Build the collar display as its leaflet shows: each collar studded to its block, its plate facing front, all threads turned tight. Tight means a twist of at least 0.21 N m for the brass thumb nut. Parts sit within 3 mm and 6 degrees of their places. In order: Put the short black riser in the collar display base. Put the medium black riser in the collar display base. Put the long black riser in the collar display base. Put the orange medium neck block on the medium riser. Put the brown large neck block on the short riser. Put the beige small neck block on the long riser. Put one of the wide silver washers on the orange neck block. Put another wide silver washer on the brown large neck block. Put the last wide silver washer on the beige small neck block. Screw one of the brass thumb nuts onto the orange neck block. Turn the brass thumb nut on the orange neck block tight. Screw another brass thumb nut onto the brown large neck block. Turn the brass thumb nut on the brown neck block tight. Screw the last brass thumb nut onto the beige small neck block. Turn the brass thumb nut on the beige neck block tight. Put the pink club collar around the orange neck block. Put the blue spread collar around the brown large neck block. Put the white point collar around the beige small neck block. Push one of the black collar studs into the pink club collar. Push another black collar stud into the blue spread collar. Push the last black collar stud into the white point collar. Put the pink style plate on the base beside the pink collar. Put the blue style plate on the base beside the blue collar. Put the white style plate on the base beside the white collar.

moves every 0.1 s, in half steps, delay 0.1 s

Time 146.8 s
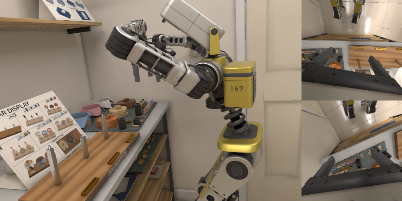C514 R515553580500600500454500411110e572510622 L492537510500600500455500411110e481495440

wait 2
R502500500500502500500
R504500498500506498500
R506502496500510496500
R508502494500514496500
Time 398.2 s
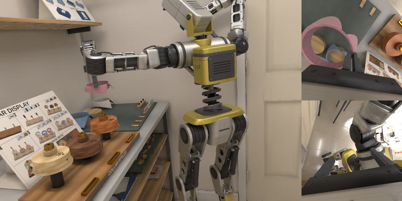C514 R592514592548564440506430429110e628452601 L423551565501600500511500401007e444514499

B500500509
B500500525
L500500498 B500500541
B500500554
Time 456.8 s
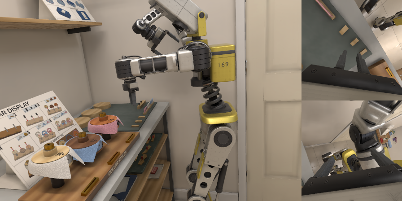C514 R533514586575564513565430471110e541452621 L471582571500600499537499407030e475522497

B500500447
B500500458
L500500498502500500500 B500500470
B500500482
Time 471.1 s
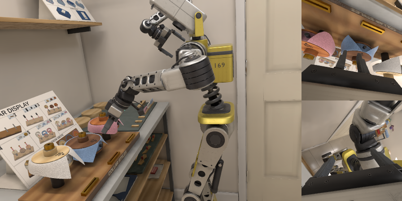C514 R541514591576564500559430460110e557452625 L448577472441580509488503401030e534521416

L473454582497474476500
L473456584497474476500
L475462584499474476500e372464572
L475468584501474478500
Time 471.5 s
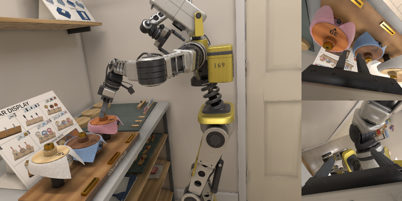C514 R541514591576564500559430460110e557452625 L442567490456590497509501400030e502517425

L475476586503474478500
L475488588507476478500
L475502588507476478500
L475518588509474477500
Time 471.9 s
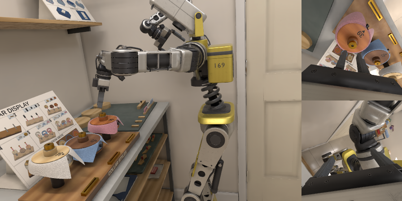C514 R541514591576564500559430460110e557452625 L437563509474596493528501404030e481511444

L475536586509476479500e451504585
L475552584511476481500
L477558579511476483500
L478558575509478483500
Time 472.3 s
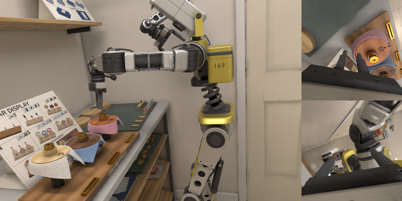C514 R541514591576564500559430460110e557452625 L432571528491600496546500411030e469512463

L481548559507484488500
L486534539506490494500
L493516518504496498500
hold
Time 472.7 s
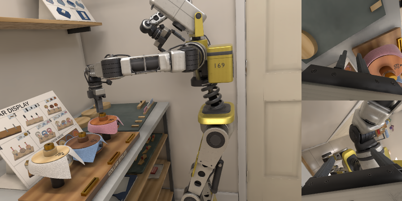C514 R541514591576564500559430460110e557452625 L429581539500600499556499417030e465518477

hold
hold
B500500495
B500500481
L500500502 B500500463
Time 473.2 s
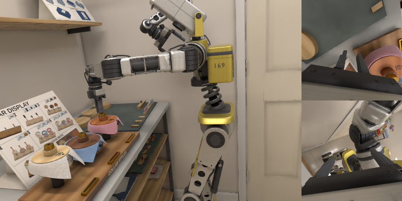C514 R542514591576564500559430460110e558452625 L429581540500600500555500417030e465518478

B500500451
R502500502 B500500450
L500500500 B500500460
B500500478
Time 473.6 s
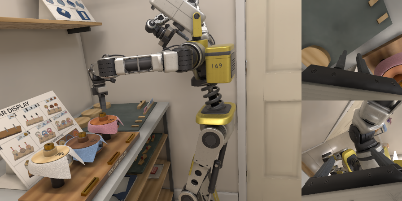C514 R549514594576564490553430453110e569452625 L430581559500600500544500410030e458518493

hold
R498500498 L498500496
hold
hold
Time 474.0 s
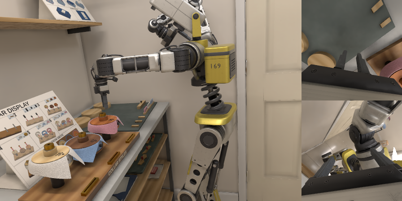C514 R551514595575564487551430451110e573452625 L431581564500600500540500409030e456518497

hold
L511502519504494496500
L523504543510488491500
L536506566513482489500
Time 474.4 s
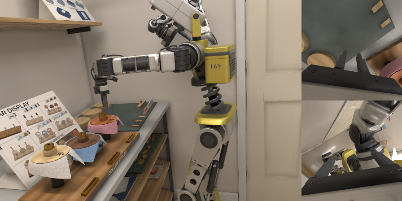C514 R551514595575564487551430451110e572452625 L432581565501600501542501409030e456519497

L545506582517478487500
L549504589519476485500
L549506591519474483500e507516544
L547506591519474483500e508514542
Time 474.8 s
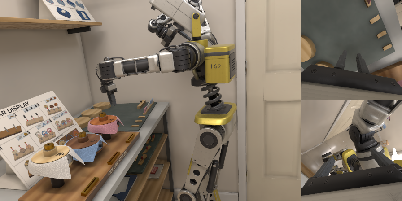C514 R551514595575564487551430451110e573452625 L441582582510599514556506417030e457523506

L547504591519476485500e510518539
L547504591519476485500e512524541
L547504589519474485500e513520543
L545504590521474485500
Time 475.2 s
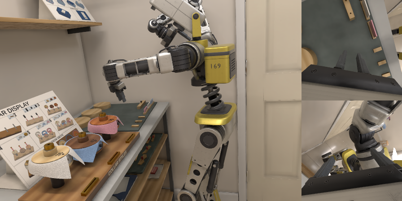C514 R551514595575564487551430451110e572452625 L452583602518594530572508431030e459527516

L545504590521474485500
L545504592519474485500
L545504592519476485500
L545502592521476485500e527522547
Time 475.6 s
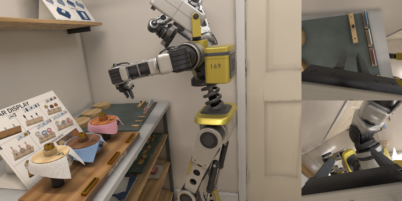C514 R551514595575564487551430451110e573452625 L462584622521586547585507448030e463532525

L545502590519474485500e529514548
L543506586519474485500
L539512578517478487500
L523524549512486491500
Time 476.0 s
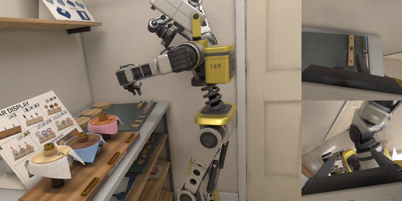C514 R551514595575564487551430451110e573452625 L473585642521575563594502466030e470536536

L507534520
L498524502
L500508500
hold
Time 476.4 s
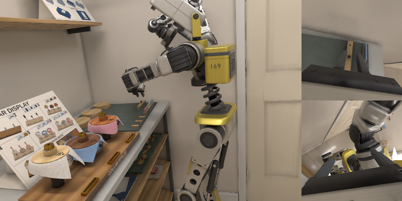C514 R551514595575564487551430451110e573452625 L476590648520571567596500472030e475541541

hold
hold
L496522500
L494544500
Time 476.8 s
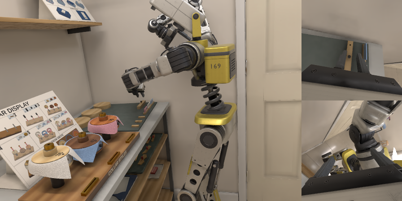C514 R551514595575564487551430451110e573452625 L476591648520571568596500472030e475541540

L496548502
L498540502502500500500
L498524500
hold
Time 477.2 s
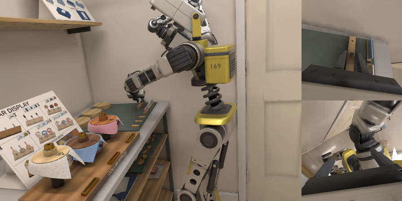C514 R551514595575564487551430451110e573452625 L475600648520571568596500472030e479546542

hold
L500500500500500500470
L500500500
hold
hold
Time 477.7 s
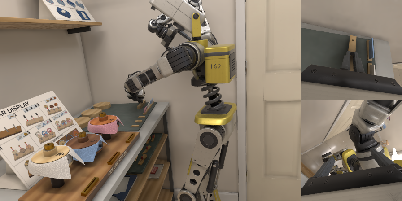C514 R551514595575564487551430451110e573452625 L475600649520571568596500472011e479547542

L500496500
L500478500
L500456496498500500500
L496442472494504504500e460462470
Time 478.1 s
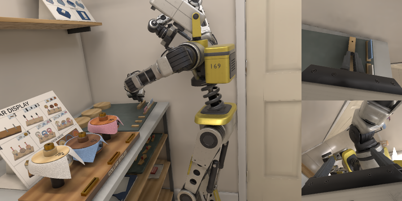C514 R551514595575564487551430451110e573452625 L475597648520571568596500472011e478546542

L495440444492510506500e445452449
L491456416488514509500
L490474396485518511500
L488482389483520513500
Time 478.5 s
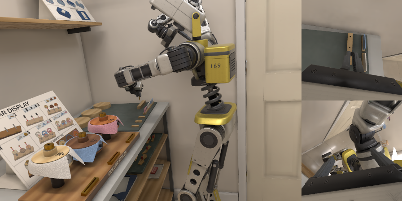C514 R551514595575564487551430451110e572452625 L473586635520576561593504465011e468537532

L488484389481522513500
L488484389481522511500e472466424
L488484389483520511500e476460425
L487484387481520513500e482464427
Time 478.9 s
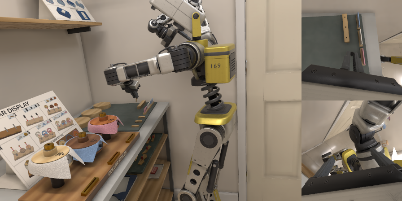C514 R551514595575564487551430451110e572452625 L470582610520585548586508450011e459531514

L487482387481522513500e488470427
Re500498500 L487482387483522513500e494472424
L485482387483520513500e499474422
Re494492502 L485482387481520513500e504472428
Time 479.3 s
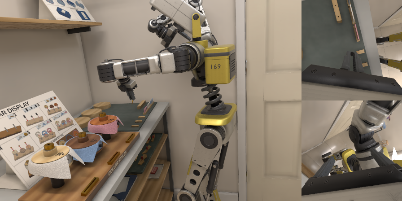C514 R551513595575564487551430451110e573453625 L467578586516593534577510437011e456524497

L486484389481520513500e506474428
L486484389481520513500e512478429
L485480387481520511500e518478425
L485480387483520511500e524480423
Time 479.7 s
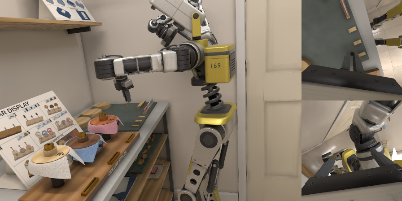C514 R551514595575564487551430451110e572452626 L464574561510598519566508425011e457518481

L486482389483520513500e528482426
L486480389481522513500e532486426
L484480389481522513500
L483484387485520515500
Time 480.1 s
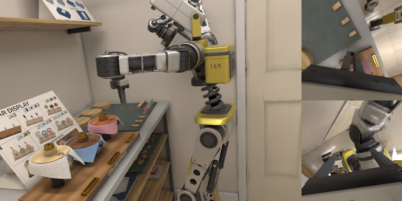C514 R551514595575564487551430451110e573452625 L460570537502600506553504415011e463514464

L482488389487520517500
L482492389491520519500
L482494391493520520500
L484496391495520520500
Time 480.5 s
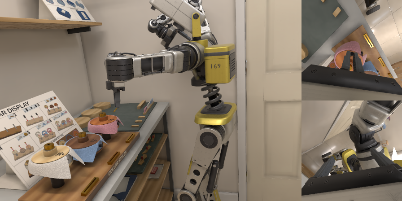C514 R551514595575564487551430451110e572452626 L456568513489599499539504408011e476516445

L482498391495520520500
L482500393495520520500
L482500393497520522500e625526449
L482498393497520522500e626528461
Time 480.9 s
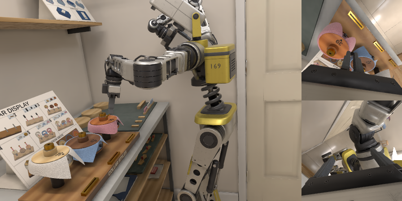C514 R551514595575564487551430451110e572452626 L452567489473596500524506403011e499520428

L484498395497520522500e625530475
L484498393497520520500
L482496393497520522500
L482496393495520522500e590522505
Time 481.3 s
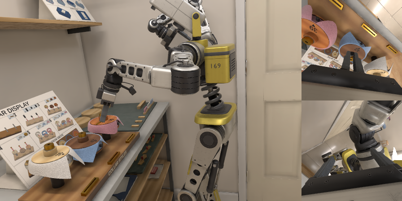C514 R551514595575564487551430451110e572452626 L448567465458591504507508401011e526526422

L482496395495520522500e573524510
L484498397497520522500e559524513
L484498395497520520500e543524512
L484496395497520522500e525526511
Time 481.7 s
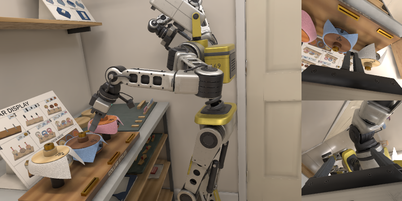C514 R551514595575564487551430451110e573452625 L444566442445583510491506401011e543531423

L484496395495520522500e513530509
L484498399495520520500e496530506
L485504409497518518500
L491520442497512512500
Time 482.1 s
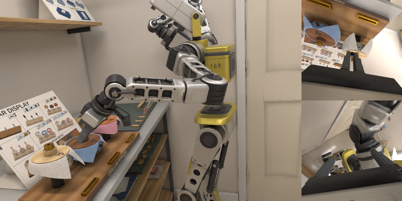C514 R551514595575565487551430451110e572452626 L440566419434573518476502403011e546537425

L497532476
L500524496498500502500
hold
hold
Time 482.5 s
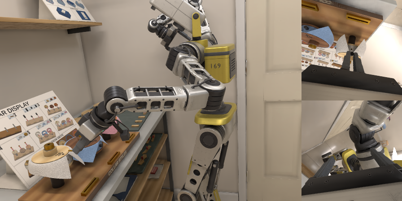C514 R551514595575564487551430451110e572452626 L439571414432570519472500404011e544541426

hold
L502518500
L502536498
L500538498
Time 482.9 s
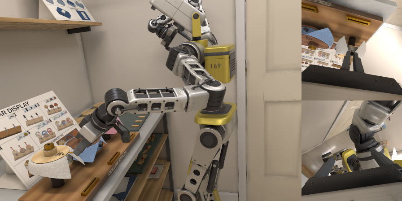C514 R551514595575564487551430451110e572452625 L439573414432571519472500404011e545541426

L494528500
L488516503
L484506505
L482502505
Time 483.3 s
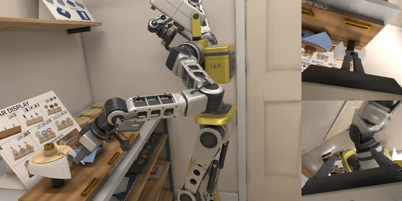C514 R551514595575564487551430451110e572452625 L438579414432571519472500404011e544543427

L484500505
L490500505
hold
hold
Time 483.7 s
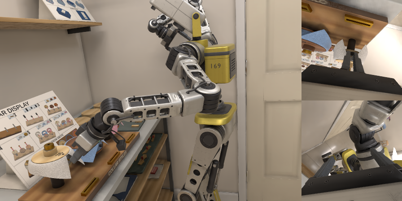C514 R551514595575564487551430451110e572452625 L435579415432570519472500404011e541542426

hold
hold
hold
L502500498
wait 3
L494500500
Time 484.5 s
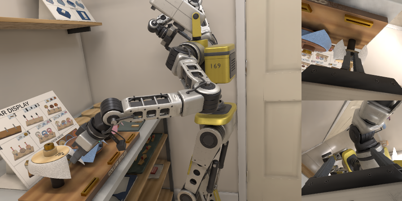C514 R551514595575564487551430451110e572452625 L435579415432570520472500404011e541543426

L490500503
L488500503
L488500503
hold
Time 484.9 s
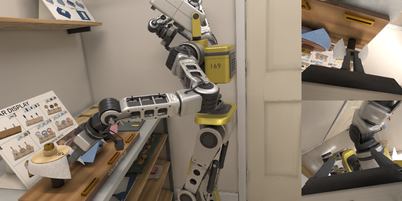C514 R551514595575564487551430451110e572452625 L433579416432571519472500404011e540542426

L496500500500500500510
L500500500500500500509
L500502500
hold
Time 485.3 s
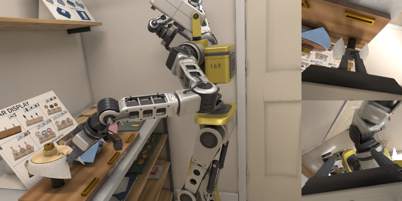C514 R551514595575564487551430451110e572452625 L432578416432570519472499404020e539542426

L502502500
L512506497
L522508495
L526508492e518512507
L522508495
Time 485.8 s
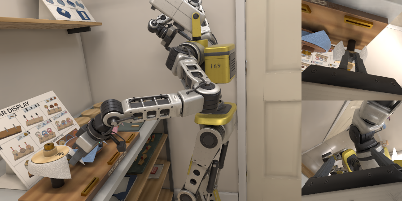C514 R551514595575564487551430451110e572452626 L436580415432571519472500404020e541543426

L512506497
hold
hold
L500500500500500500481
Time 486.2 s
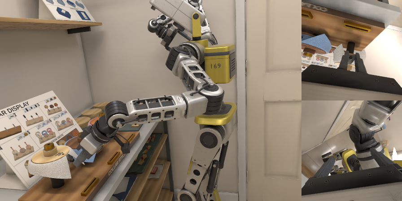C514 R551514595575564487551430451110e572452625 L438581414432571519472500404020e544544427

hold
hold
hold
L498500500
L490500503
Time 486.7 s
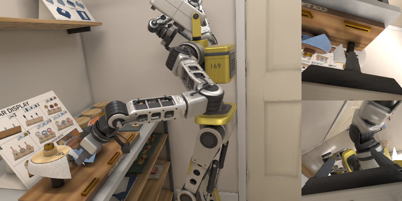C514 R551514595575564487551430451110e572452625 L438581414432571519472500404000e544544427

L482500505
L480500505
L482500505
L488500505
